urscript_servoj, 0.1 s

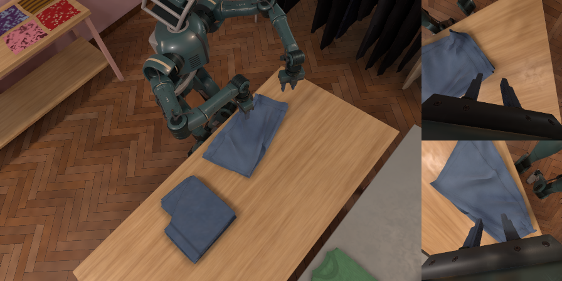R joints 97 44 -89 111 -87 93 10, 431 -163 981, 6 -1 -100, -84 54 -5, 40. L joints 105 13 -116 65 -64 80 -5, 551 85 942, -7 0 -100, 77 63 -5, 40. Torso joints 366. Base. Camera 790 -848 2135, -33 37 -87, 87 47 -12
servoj([1.6910, 0.7659, -1.5591, 1.9370, -1.5107, 1.6145, 0.1661]) # right
rq_move(162) # right
servoj([1.8300, 0.2334, -2.0183, 1.1424, -1.1238, 1.3893, -0.0914]) # left
rq_move(162) # left
set_torso([0.366])
set_base([0.000, 0.000, 0.0000])

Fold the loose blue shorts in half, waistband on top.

servoj([1.6832, 0.7665, -1.5546, 1.9748, -1.5207, 1.6059, 0.0461]) # right
servoj([1.8247, 0.2075, -2.0465, 1.0875, -1.0785, 1.3907, -0.0278]) # left
